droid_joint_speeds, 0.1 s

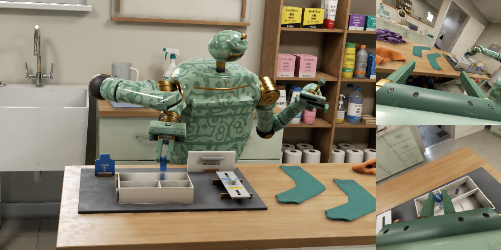R joints 143 68 -124 112 -152 86 55, 619 -442 136, 66 -39 -64, -51 -86 1, 20. L joints -21 20 87 142 -72 91 -55, 284 366 179, 79 -61 -7, -59 -78 19, 110. Torso joints 178. Base. Camera 2038 -1064 652, -87 43 -26, 43 90 5

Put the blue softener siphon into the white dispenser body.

[-0.08, 0.56, 0.16, -0.50, 0.77, -1.05, -1.19, 0.99, 0.00, 0.00, 0.00, 0.01, 0.00, -0.01, 0.01, 0.00, 0.000, 0.000, 0.000, 0.00]
